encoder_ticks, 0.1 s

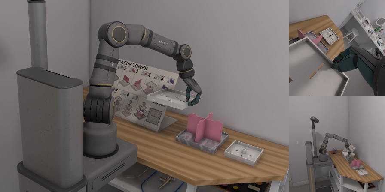R joints -31 17 -55 102 -5 57 67, 450 -160 221, 2 27 -96, 8 -96 -27, 0, tips 13 34 104, 17 44 105, 4 44 104. Torso joints 567. Base. Camera -760 -715 736, 78 51 -36, 56 -82 6
1696,2246,1421,3207,1992,2693,2814,0,13,34,104,17,44,105,4,44,104,567,0,0,2048

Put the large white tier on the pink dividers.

1855,2345,1466,3015,2101,2769,2687,0,18,74,76,16,19,88,4,30,96,567,0,0,2048
